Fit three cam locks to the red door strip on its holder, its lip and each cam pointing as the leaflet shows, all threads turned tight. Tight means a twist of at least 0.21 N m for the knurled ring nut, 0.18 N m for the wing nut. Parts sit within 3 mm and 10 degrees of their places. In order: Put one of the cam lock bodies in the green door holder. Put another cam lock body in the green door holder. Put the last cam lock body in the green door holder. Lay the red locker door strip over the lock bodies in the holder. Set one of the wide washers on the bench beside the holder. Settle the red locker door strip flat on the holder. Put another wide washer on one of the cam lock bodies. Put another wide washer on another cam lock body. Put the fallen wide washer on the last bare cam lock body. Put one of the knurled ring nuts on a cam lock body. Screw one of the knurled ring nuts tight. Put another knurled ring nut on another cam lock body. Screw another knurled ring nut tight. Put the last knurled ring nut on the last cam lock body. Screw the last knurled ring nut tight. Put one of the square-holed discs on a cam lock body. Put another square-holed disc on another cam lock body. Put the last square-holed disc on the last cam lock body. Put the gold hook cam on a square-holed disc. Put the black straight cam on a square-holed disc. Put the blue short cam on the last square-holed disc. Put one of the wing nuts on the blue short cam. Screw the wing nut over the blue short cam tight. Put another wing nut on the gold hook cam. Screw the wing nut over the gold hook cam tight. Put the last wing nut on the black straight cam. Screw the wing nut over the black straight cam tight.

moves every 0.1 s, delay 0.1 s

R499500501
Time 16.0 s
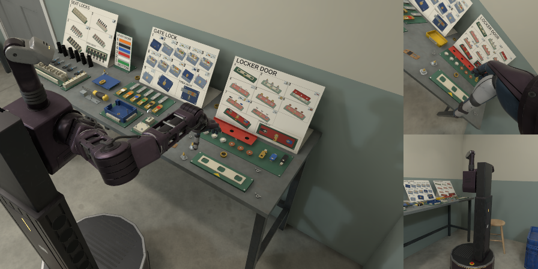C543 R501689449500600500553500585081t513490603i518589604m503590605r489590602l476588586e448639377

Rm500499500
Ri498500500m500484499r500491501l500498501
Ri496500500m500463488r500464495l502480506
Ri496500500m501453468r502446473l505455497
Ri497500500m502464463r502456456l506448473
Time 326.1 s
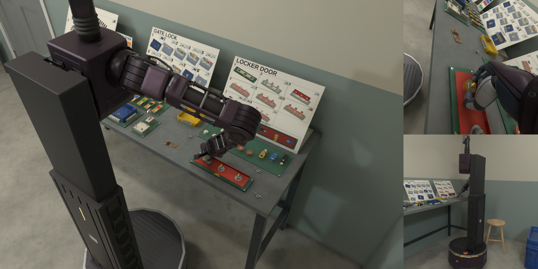C543 R503744474499600500463500593015t512520591i514558592m505538553r492535547l482535543e527645420

R498500502500453500500e503502517
R498500501500451499500t499498500i500502500
R498499501500451500500t502500499i500502499m500499504r500499502l500500502
R498500501499454500500i500501499m500499506r500499505l500499503
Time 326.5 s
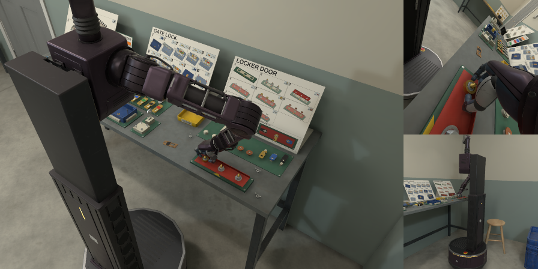C543 R503744475500600500414500550020t510517591i514561592m505537554r492534548l482535543e528647428

R499499501499469500500t503500499m500499506l501498504e502502523
Rm500500505l500499504
Rm500500504r500500502l500499503
R498500500500500500500r500500502l500500502
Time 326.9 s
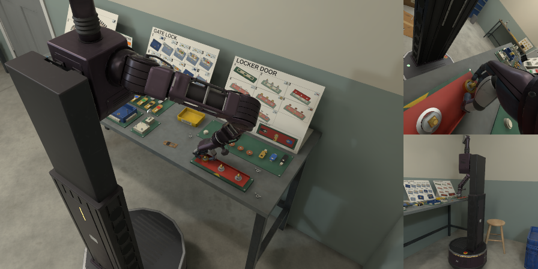C543 R503744475500600500403500525020t513517590i514562591m505536561r492533553l482533548e529647433

hold
Rr500500502l501500501
Rt501505500i501495500
Rl500500501
hold
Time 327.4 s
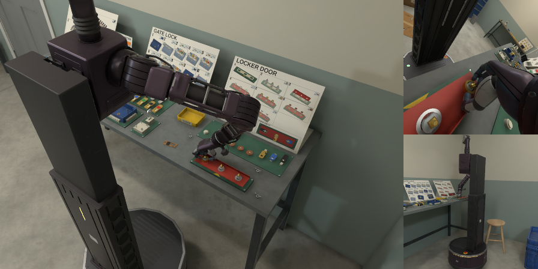C543 R503744475500600500403500525017t514519590i514560591m505536562r492533555l482533550e529647433

Rt500498500i500495500
Rt500502499i500496499
Rt501512495i502488494m500500498r500501498l500500498
Rt503522491i504482489m500500497r500500497l501500498
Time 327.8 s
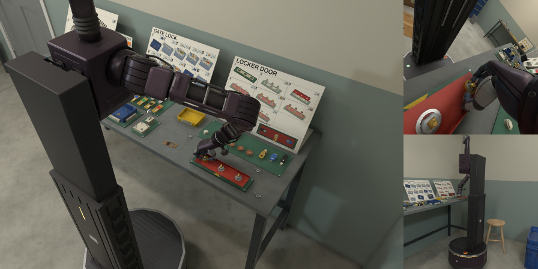C543 R503744475500600500403500525014t514519590i514556591m505536562r492533555l482533550e529647433

Rt503523490i504481488
R499500500500501500500t503524489i505479487m500500497r500500498l501501498
R499500500500504500500m500500497r500500498
R499500500500508500500r500500498l500500498
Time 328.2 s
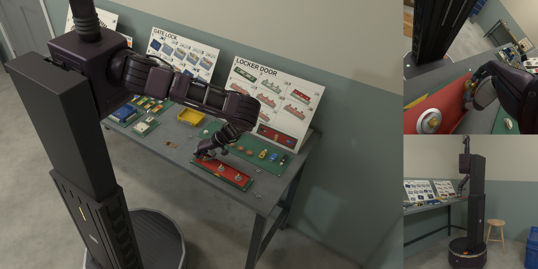C543 R503744475500600500404500527013t513520591i514556591m505537558r492534552l483534547e529647433

R499500500500512500500m500500497r500500498l500500498
R499500501500517500500
R499500501500523500500m500500498r500500498l500500498
R500500501500526500500m500500498r500501498
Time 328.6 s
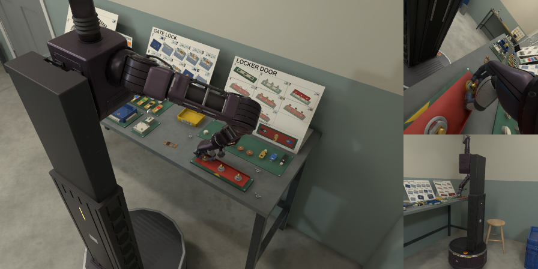C543 R503744474500600500412500547013t510521591i514556592m505537555r492534550l482534545e528647428

R500500501500528500500
R501500502500524500500
R501500502500518500500t509523488m500501499r499501499l500501499
R501500502500513500500
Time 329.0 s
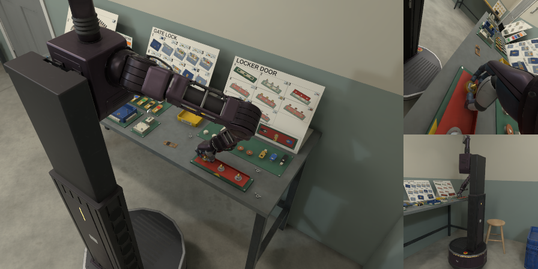C543 R502744474500600499431500572013t508521591i515556592m505537553r492535548l482534544e528646423

R500500501500499500500
hold
Rt510524487r500501499l500501499
hold
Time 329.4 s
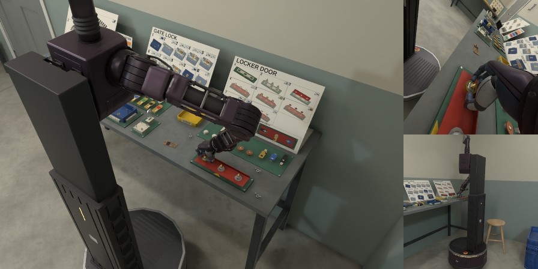C543 R503744474499600500430500571013t509521591i514556592m505538553r491536547l482535543e528646423

R499500501
hold
R500500501500505500500
R501500502500509500500
R501500502500509499500
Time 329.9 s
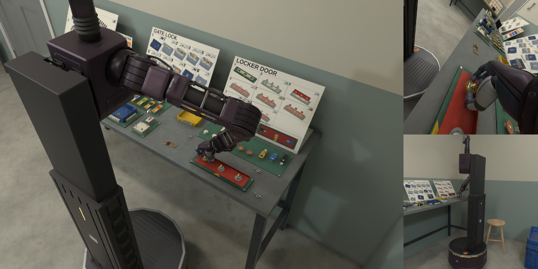C543 R503744474499600500433500574013t509521591i515556592m505538553r491536547l481535543e527646423

hold
Rt511524487i504478487
hold
R501500502500501500500
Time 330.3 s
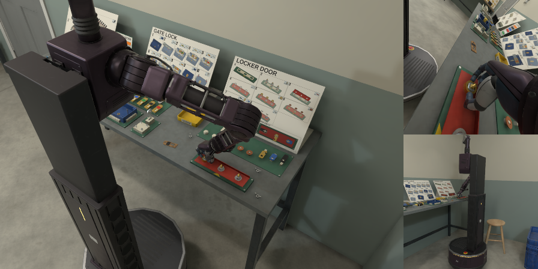C543 R503744475500600500436500577013t510521591i516556592m505538553r491536547l481535543e528646422

hold
hold
R500501501500499500500t507515493i501486493
R500501501500497500500t501503499i500497499
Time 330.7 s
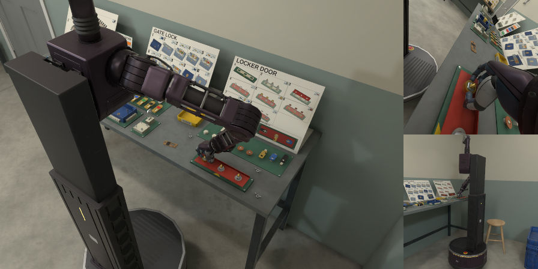C543 R503744475500600500435500576013t511521591i516556592m505538553r491536547l481535543e527646422

R500500501500496500500t500498500i500501500
R500500501500496500500t499496500i500504500
Rt499493500i499507500m500500501r500499501l500499501
R499498500t501494500i499507500m500499505
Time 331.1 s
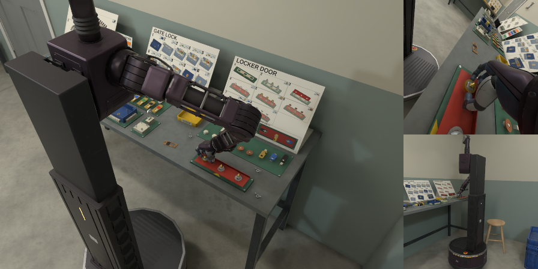C543 R503744475500600500431500573019t510517591i516560592m505538553r491536547l481535543e527646422

R498494500t503498499i498504499m500500505r500499505l501498504
R498488500i498501499m500500505r500499504
R499478501499502499500m500500505l501499505
R499471500499505498500i499499500r500500502
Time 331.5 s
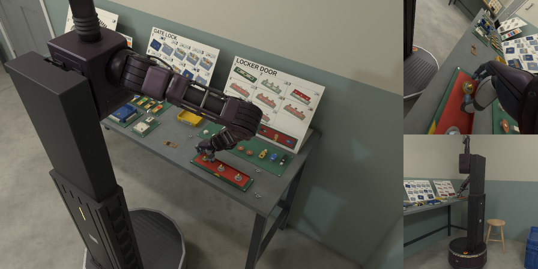C543 R503740475500600500432500573023t513515590i514564591m505537559r492534551l482533547e528642422

R499473502499507497500l500500503
R498480503499508498500m500500501r500500502
R496485504500507499500e500491492
R498487504499508498500r500500502e493504476
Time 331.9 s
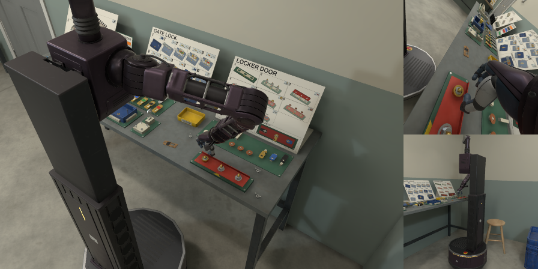C543 R503730476503600499440502580022t513515590i513563591m505537562r492534554l482533550e531633422

R501488501499509496500
R502487502499510496500
R501486504500509496500r500500501
R502487508499512496500
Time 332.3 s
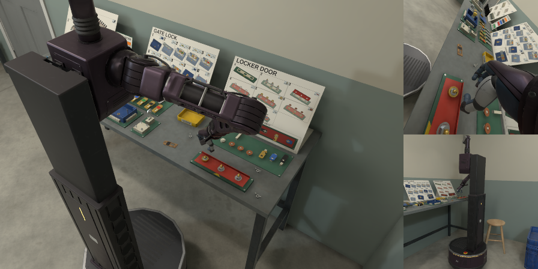C543 R504726476508600497450506586022t513515590i513563591m505537562r492534555l482533550e528635413

R507487517500520492500e494510491
R513487528501528489500e495518499
R518489535502533487500e498523511
R519491539504534486500
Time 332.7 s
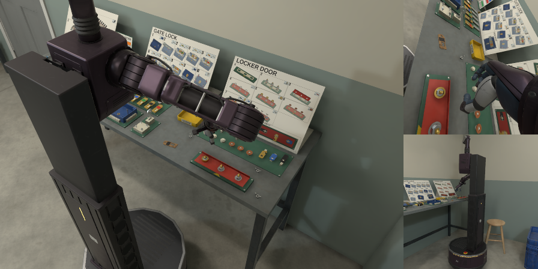C543 R509721485519598493482511598022t513515590i513563591m505537562r492534555l482533550e526640413

R519493540505532486500
R517494537506528487500
R514495531505522489500
R511496525503516492500
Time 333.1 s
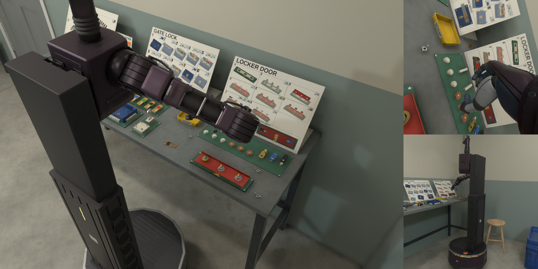C543 R517718499532594490522503597022t513515590i513563591m505537562r492534555l482533550e525652424

R508497519502511495500
R505498512501506497500
R502499506
R500500502500500499500
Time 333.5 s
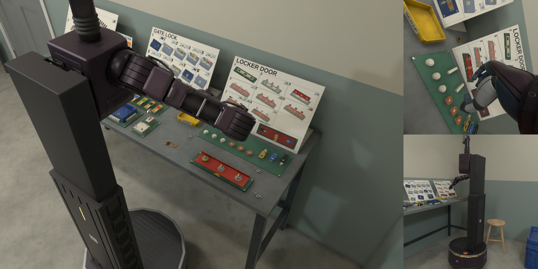C543 R520717505535593488533500595022t513515590i513563591m505537562r492534555l482533550e525655429

hold
R498500500
hold
B501502505
B505508519
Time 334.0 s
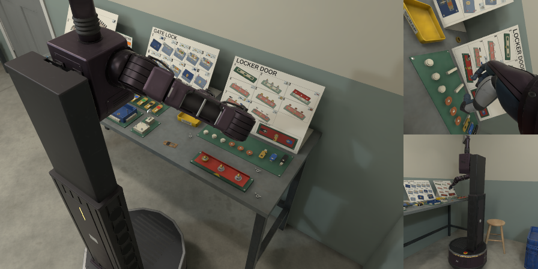C543 R519717505535593488532500595022t513515590i513563591m505537562r492534555l482533550e525655430

B510515537
B513520549
B513522552
B511518543
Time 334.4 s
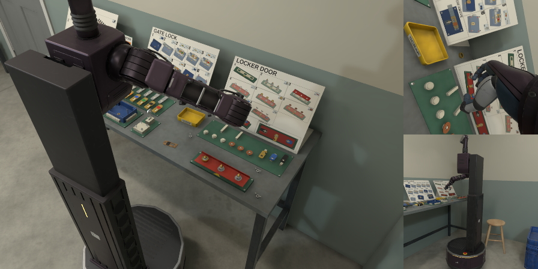C543 R508717527536593493519500598022t513515590i513563591m505537562r492534555l482533550e523655453

R500499498 B506511525
hold
hold
hold
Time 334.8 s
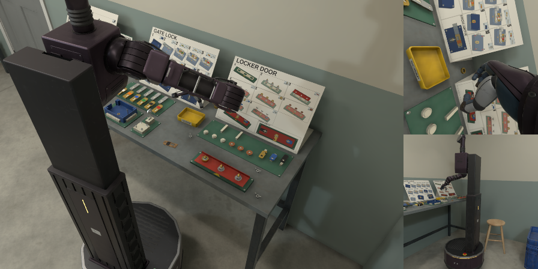C543 R503717534537593494515500599022t513515590i513563591m505537562r492534555l482533550e521655460

hold
hold
hold
hold
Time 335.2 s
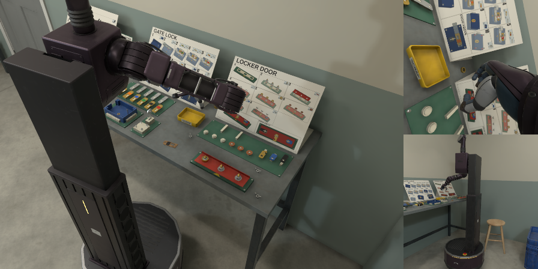C543 R503717534537593494515500599022t513515590i513563591m505537562r492534555l482533550e521655461

hold
hold
hold
hold
R501500505
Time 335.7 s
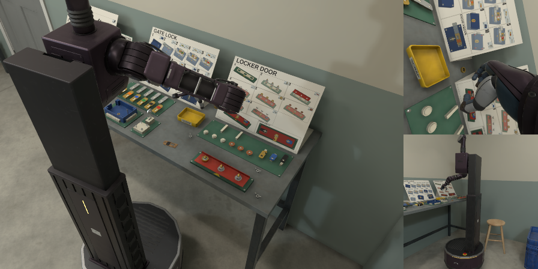C543 R503717534537593494515500599022t513515590i513563591m505537562r492534555l482533550e521655460

R504501511
R509503521
R513505531
R519507542
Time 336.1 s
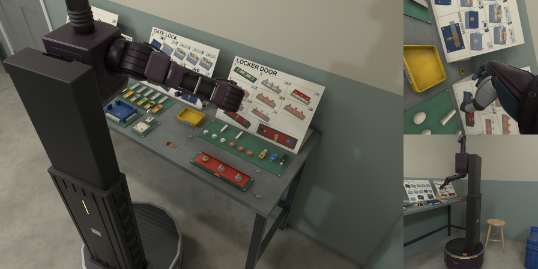C543 R507719541537593494515500599022t513515590i513563591m505537562r492534555l482533550e520656465

R523510549
R524517551e488506537
R521525547e484508538
R516534535
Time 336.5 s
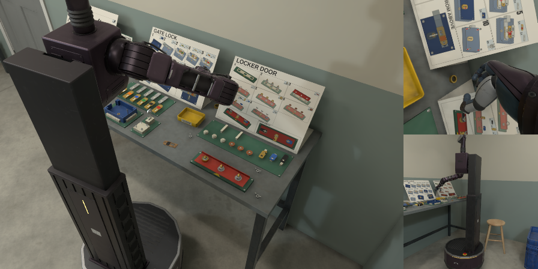C543 R516725560536593494515501599022t513515590i513563591m505537562r492534555l482533550e516659480

R510539522
R505537511
R503531507
R501521504
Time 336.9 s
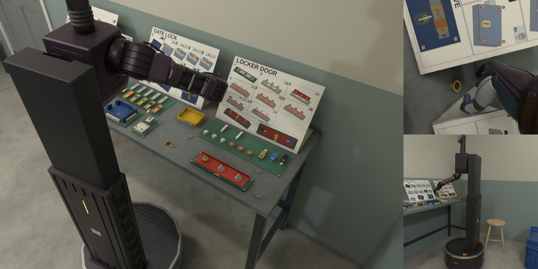C543 R520741567536593494515500599022t513515590i513563591m505537562r492534555l482533550e508666488

R500512503
R499506501
hold
hold
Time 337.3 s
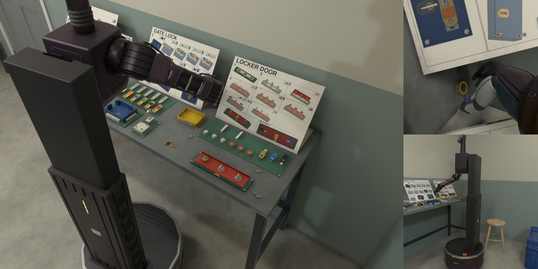C543 R520743568537593494515500599022t513515590i513563591m505537562r492534555l482533550e505667490

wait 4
R500499499
hold
hold
hold
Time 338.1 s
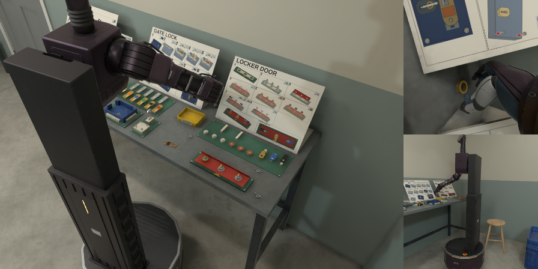C543 R520743568537593494515500599022t513515590i513563591m505537562r492534555l482533550e506667490

R500501500
R500503500
R500506500
R500509500
R500510500
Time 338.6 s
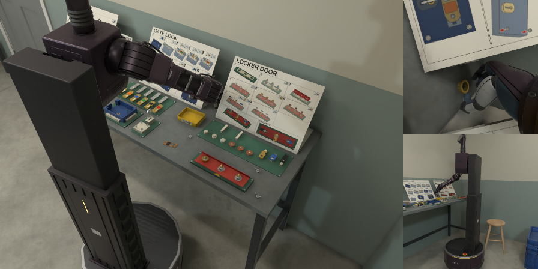C543 R521746568537593494515500599022t513515590i513563591m505537562r492534555l482533550e504668491

R499509500
R499506500
R499503500
hold
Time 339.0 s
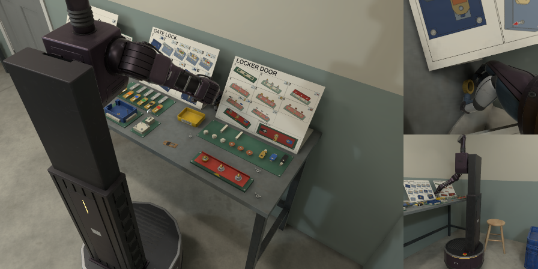C543 R521749568537593494515500599022t513515590i513563591m505537562r492534555l482533550e502670492

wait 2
Rt501504500i501495500
hold
Ri501495500
Rt500503500i500495500
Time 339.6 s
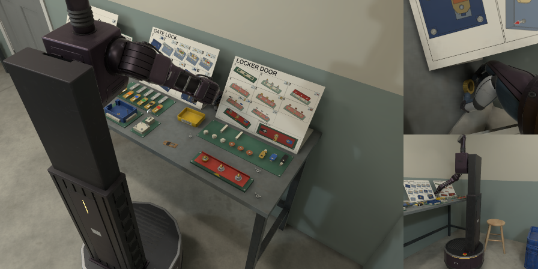C543 R521749568537593494515500599017t514518590i514559591m505537562r492534555l482533550e502670492

Ri500495500
Rt500498500i500499500
Rt500501499i500498499r500500499
Rt501505499i501496498m500500497r500500497l500500498
Rt501507498i501495497l501500498
Ri501495498
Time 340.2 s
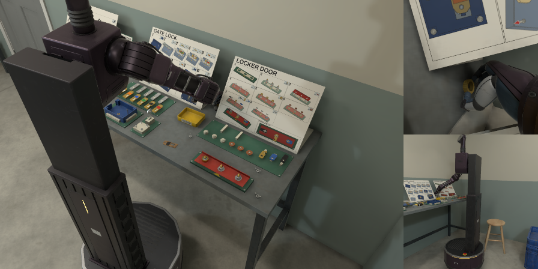C543 R521749568537593494515500599014t514520590i514556591m505537560r492534554l482533549e502670492

Rt500507498i501493498m500500497r500500498l501501498
Rr500500498
Rm500500497r500500498l500500498
Ri501492497m500500497r500500498l500500498
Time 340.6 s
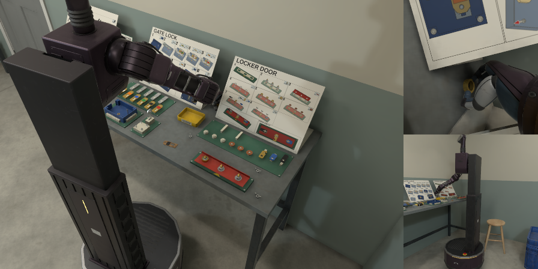C543 R521749568537593494515500599013t514521590i514557592m505537557r492534551l482534546e502670492

hold
Rt500505498m500500498r500500498l500500498
R498495499
R498488497
R497476494m500501499r500501499l500501499
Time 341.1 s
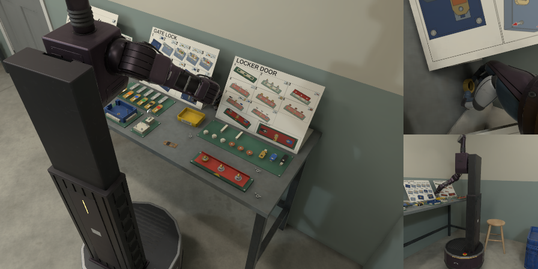C543 R521747568537593494515500599013t514521590i514557592m505537554r492534549l482534544e503669491

R495464492e524483483
R492453488e528478479
R489447483e528476476
R480457470500500500500r500501499l500501499e524482470
